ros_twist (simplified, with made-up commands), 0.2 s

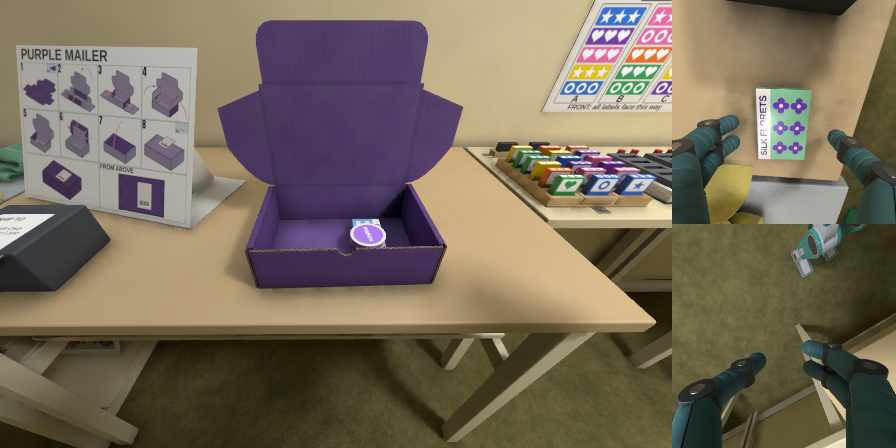R 230 -403 902, -5 3 -100, 51 86 0, 37, tips 0 -27 145, 12 27 146, -12 27 146. L 444 623 793, -2 0 -100, -100 -6 2, 90, tips 0 54 146, 12 -53 146, -12 -54 146. Base. Head 0 38. Camera 194 0 1044, 79 0 -62, 0 -100 0

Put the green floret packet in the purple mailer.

right_twist: {linear: {x: 0.000, y: 0.000, z: 0.000}, angular: {x: 0.00, y: 0.00, z: 0.00}}
right_gripper: {position: 0.030}
right_thumb: {thumb_x: 0.000, thumb_y: 0.018, thumb_z: -0.004}
right_index: {index_x: 0.000, index_y: -0.016, index_z: -0.004}
right_middle: {middle_x: 0.000, middle_y: -0.019, middle_z: -0.003}
left_twist: {linear: {x: 0.001, y: 0.000, z: -0.002}, angular: {x: 0.00, y: 0.00, z: 0.00}}
left_gripper: {position: 0.089}
left_thumb: {thumb_x: 0.000, thumb_y: -0.010, thumb_z: 0.000}
left_index: {index_x: 0.000, index_y: 0.011, index_z: 0.000}
left_middle: {middle_x: 0.000, middle_y: 0.012, middle_z: 0.000}
cmd_vel: {linear: {x: 0.000, y: 0.000}, angular: {z: 0.00}}
head: {pan: 0.00, tilt: 0.00}
